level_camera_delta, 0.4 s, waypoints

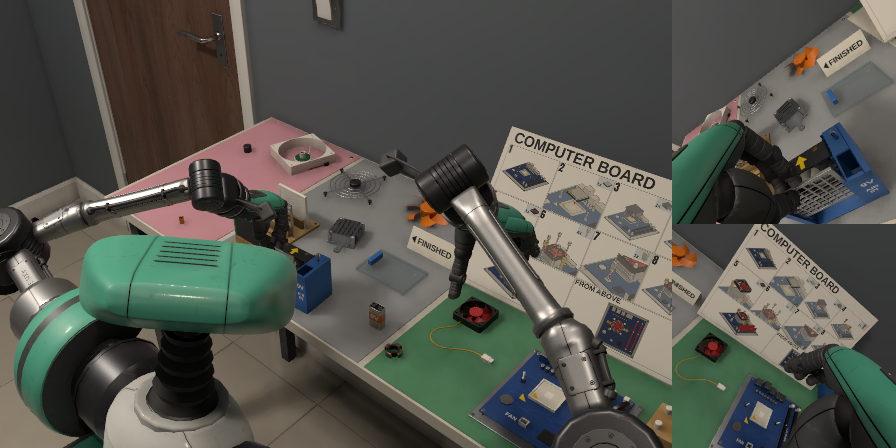R 174 622 764, 0 100 -1, 70 1 71, 96, tips 15 -12 123, 21 106 124, 4 106 125, -13 107 122, -28 104 102. L -138 779 1042, 4 100 8, -58 9 -81, 0, tips 15 -39 124, 24 -51 125, 6 -53 125, -10 -43 55, -22 -42 51. Base. Camera 901, -2 58 82, 100 3 0

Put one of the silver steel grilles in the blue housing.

R500500500 L500531500t500493498i499504498m500502499r500500500l500500500 B500500500
